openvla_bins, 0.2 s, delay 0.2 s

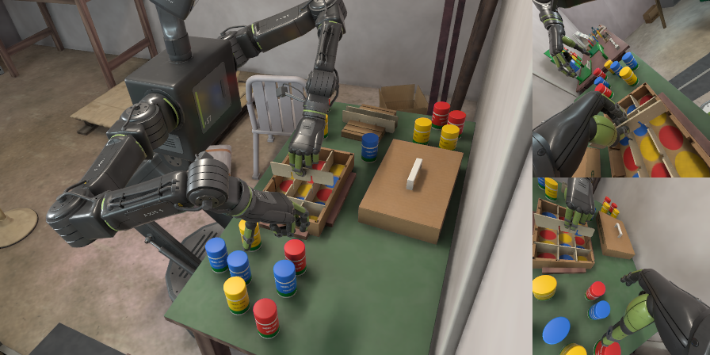R 16 114 855, 10 76 65, 91 -33 24, 96, tips 15 -12 123, 24 105 124, 6 106 125, -10 40 67, -22 39 60. L 91 -20 1119, 7 80 60, 44 -57 70, 0, tips 15 -39 124, 23 -52 125, 6 -52 125, -10 -43 56, -22 -42 51. Base. Camera 821, -10 -76 -65

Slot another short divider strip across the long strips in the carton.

128 128 128 128 128 128 255 128 128 128 128 128 128 128 128 128 128 128 128 128 128 128 129 130 132 126 125 130 0 128 128 128 128 128 128 128 128 128 128 128 128 128 128 128 128 128 128
